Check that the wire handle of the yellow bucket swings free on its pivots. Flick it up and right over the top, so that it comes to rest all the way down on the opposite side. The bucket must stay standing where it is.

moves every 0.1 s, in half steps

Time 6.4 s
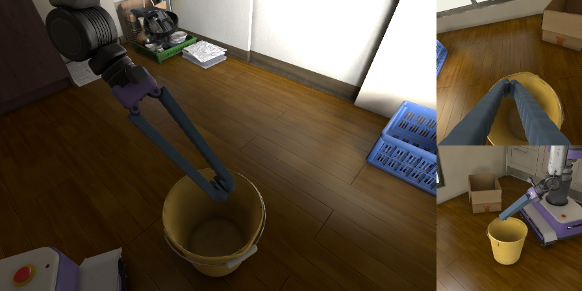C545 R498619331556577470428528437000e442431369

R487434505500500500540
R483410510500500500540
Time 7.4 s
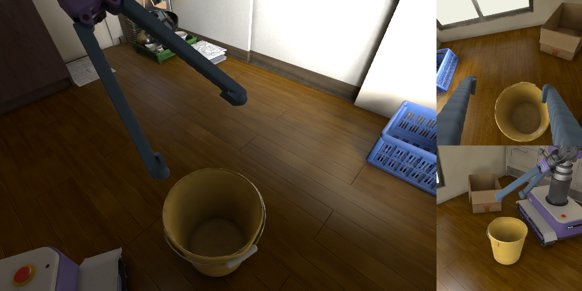C545 R490581335556577470428528437188e433391373

hold
hold
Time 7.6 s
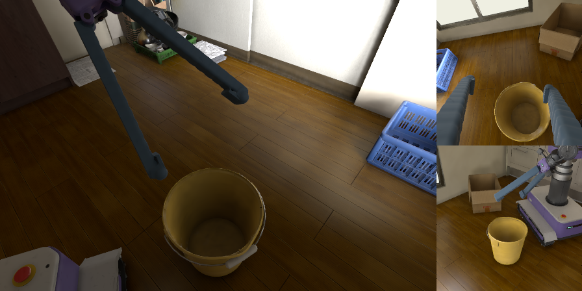C545 R490580335556577470427528437190e433391372

hold
R499498498
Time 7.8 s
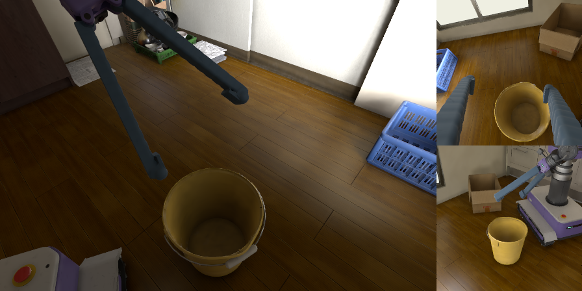C545 R490581335556577470427528437190e433391372

hold
R500498500
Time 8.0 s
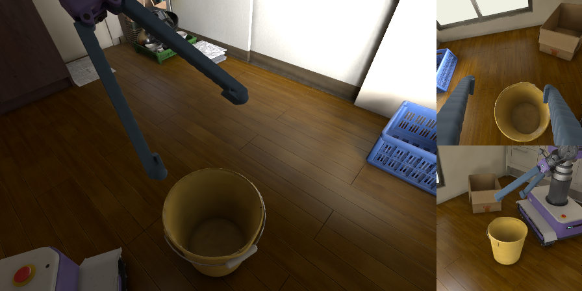C545 R490581335556577470427528437190e433391372

hold
hold
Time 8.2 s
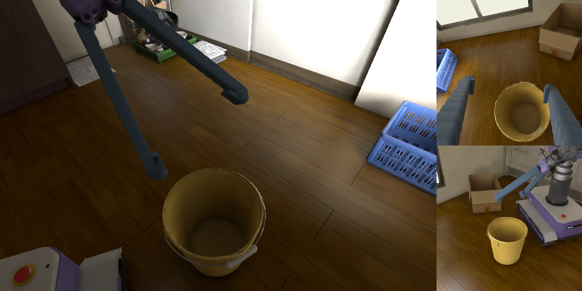C545 R490581335556577470427528437190e433391372

hold
hold
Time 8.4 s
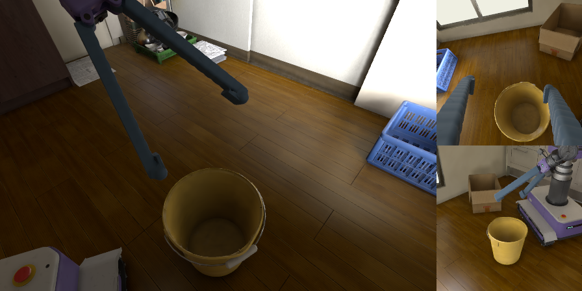C545 R490581335556577470427528437190e433391372

hold
hold
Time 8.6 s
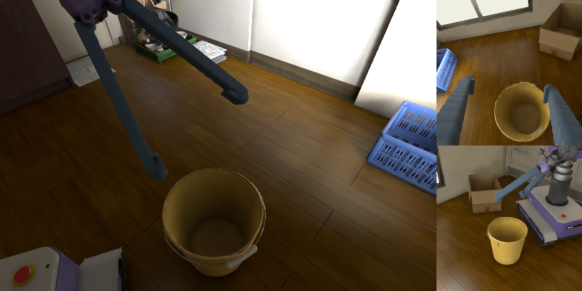C545 R490581335556577470427528437190e433391372

done
